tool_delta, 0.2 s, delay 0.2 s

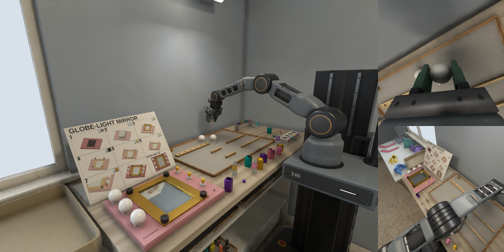R 144 310 1337, -20 90 38, 90 1 44, 42. Base. Camera 450, -1 25 97, 100 3 0

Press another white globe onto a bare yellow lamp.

R500499500500500500490 B602497469
